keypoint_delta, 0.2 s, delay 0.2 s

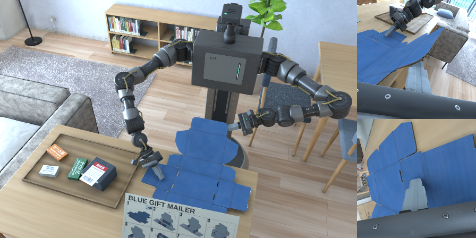R -68 1210 866, 51 66 -55, -67 71 22, 0. L 250 1051 1040, -94 34 -4, -4 0 100, 0. Base. Camera 1227, 1 69 73, 100 -1 0

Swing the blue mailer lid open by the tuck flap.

R500510499499503503499503503 L457434398500498468506498469 B500500500
